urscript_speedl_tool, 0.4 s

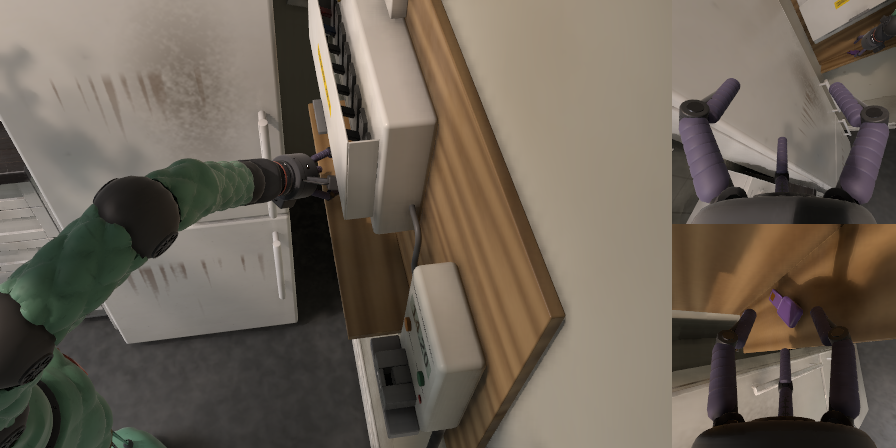R 4 988 848, 63 53 56, 38 42 -82, 69. L -680 650 848, 88 7 47, 46 11 -88, 102. Camera 1032, 1 81 59, 100 -1 0

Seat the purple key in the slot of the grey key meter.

speedl(in_tool([0.020, -0.007, 0.082, 0.04, -0.02, -0.03]), a=5) # right
rq_move(121) # right
speedl(in_tool([0.000, 0.000, 0.001, 0.00, 0.00, 0.00]), a=5) # left
rq_move(0) # left
